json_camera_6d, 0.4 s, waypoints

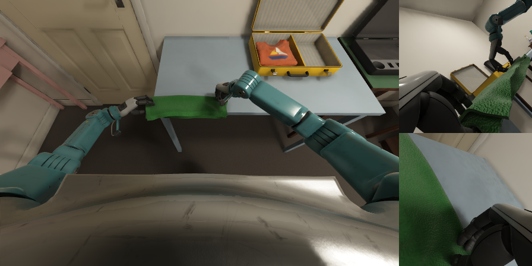R 104 -155 653, 1 44 90, -38 -83 41, 16, tips 15 31 124, 21 61 125, 4 63 125. L -246 -130 661, 65 -10 75, -55 61 56, 32, tips 15 -22 124, 21 -69 125, 4 -70 126. Base. Head 1 66. Camera 554, 0 -41 -91
{"right": {"position": [0.104, -0.155, 0.653], "rotation": [-0.925, 0.346, -0.156, -0.379, -0.831, 0.406], "gripper": 0.016, "thumb": [0.015, 0.031, 0.124], "index": [0.021, 0.061, 0.125], "middle": [0.004, 0.063, 0.125]}, "left": {"position": [-0.246, -0.130, 0.661], "rotation": [0.516, 0.783, -0.348, -0.552, 0.614, 0.564], "gripper": 0.032, "thumb": [0.015, -0.022, 0.124], "index": [0.021, -0.069, 0.125], "middle": [0.004, -0.070, 0.126]}, "base": [0.000, 0.000, 0.000], "head": [0.009, 1.153]}

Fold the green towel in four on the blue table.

{"right": {"position": [0.105, -0.154, 0.656], "rotation": [-0.925, 0.346, -0.155, -0.379, -0.830, 0.409], "gripper": 0.017, "thumb": [0.016, 0.030, 0.124], "index": [0.021, 0.063, 0.125], "middle": [0.004, 0.063, 0.125]}, "left": {"position": [-0.248, -0.131, 0.657], "rotation": [0.517, 0.782, -0.348, -0.551, 0.615, 0.564], "gripper": 0.018, "thumb": [0.015, -0.028, 0.124], "index": [0.021, -0.061, 0.126], "middle": [0.004, -0.060, 0.125]}, "base": [0.000, 0.000, 0.000], "head": [0.009, 1.153]}
